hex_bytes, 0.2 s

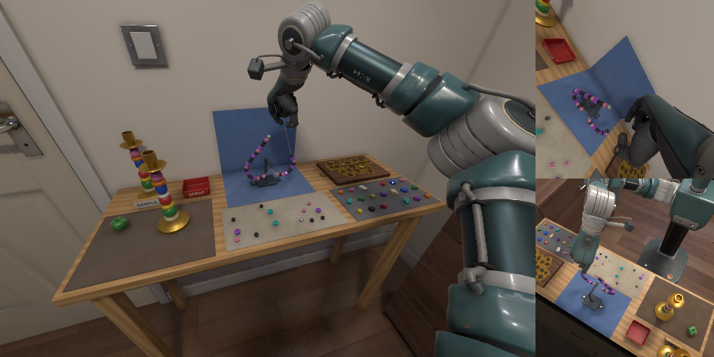R 50 174 517, 27 96 7, -52 8 85, 11, tips 17 29 106, 18 65 108, 7 44 71, -10 41 61, -22 39 56. Base. Head -18 33. Camera 401, 0 55 83, 100 0 0

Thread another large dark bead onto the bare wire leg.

8E15F67FA7E0864801E1B80080080080080080080080080080E7EE8278057F481E800800800800800
